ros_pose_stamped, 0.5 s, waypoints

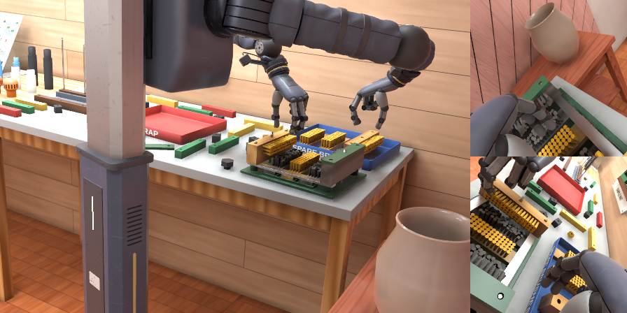R 566 -203 152, 0 0 -100, -21 98 0, 46, tips 14 16 124, 24 77 125, 6 77 125, -10 40 66, -22 39 59. L 369 -78 141, -1 0 -100, 4 100 0, 50, tips 15 -14 124, 24 -79 125, 6 -79 125, -10 -40 66, -21 -39 59. Base. Camera -775 -1063 561, 66 68 -32, 73 -68 6
right_pose: {position: {x: 0.5664, y: -0.2035, z: 0.1523}, orientation: {x: 0.104, y: -0.995, z: -0.002, w: 0.001}}
right_gripper: {position: 0.0457}
right_thumb: {thumb_x: 0.0144, thumb_y: 0.0162, thumb_z: 0.1241}
right_index: {index_x: 0.0242, index_y: 0.0767, index_z: 0.1251}
right_middle: {middle_x: 0.0059, middle_y: 0.0771, middle_z: 0.1254}
right_ring: {ring_x: -0.0098, ring_y: 0.0403, ring_z: 0.0659}
right_little: {little_x: -0.0215, little_y: 0.0388, little_z: 0.0594}
left_pose: {position: {x: 0.3687, y: -0.0780, z: 0.1411}, orientation: {x: -0.018, y: -1.000, z: 0.000, w: 0.004}}
left_gripper: {position: 0.0504}
left_thumb: {thumb_x: 0.0147, thumb_y: -0.0140, thumb_z: 0.1244}
left_index: {index_x: 0.0241, index_y: -0.0793, index_z: 0.1252}
left_middle: {middle_x: 0.0060, middle_y: -0.0795, middle_z: 0.1253}
left_ring: {ring_x: -0.0100, ring_y: -0.0403, ring_z: 0.0662}
left_little: {little_x: -0.0212, little_y: -0.0389, little_z: 0.0592}
base: {forward: 0.0000, left: 0.0000, turn_left: 0.000}

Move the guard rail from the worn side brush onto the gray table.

right_pose: {position: {x: 0.5663, y: -0.2036, z: 0.1521}, orientation: {x: 0.104, y: -0.995, z: -0.002, w: 0.001}}
right_thumb: {thumb_x: 0.0141, thumb_y: 0.0161, thumb_z: 0.1241}
right_index: {index_x: 0.0241, index_y: 0.0763, index_z: 0.1251}
right_middle: {middle_x: 0.0059, middle_y: 0.0772, middle_z: 0.1255}
right_ring: {ring_x: -0.0098, ring_y: 0.0405, ring_z: 0.0654}
right_little: {little_x: -0.0211, little_y: 0.0391, little_z: 0.0595}
left_pose: {position: {x: 0.4339, y: -0.2194, z: 0.1404}, orientation: {x: 0.094, y: -0.996, z: 0.003, w: 0.002}}
left_gripper: {position: 0.0509}
left_thumb: {thumb_x: 0.0147, thumb_y: -0.0138, thumb_z: 0.1244}
left_index: {index_x: 0.0240, index_y: -0.0797, index_z: 0.1252}
left_middle: {middle_x: 0.0059, middle_y: -0.0800, middle_z: 0.1252}
left_ring: {ring_x: -0.0101, ring_y: -0.0403, ring_z: 0.0659}
left_little: {little_x: -0.0206, little_y: -0.0389, little_z: 0.0585}
base: {forward: 0.0001, left: 0.0000, turn_left: 0.000}
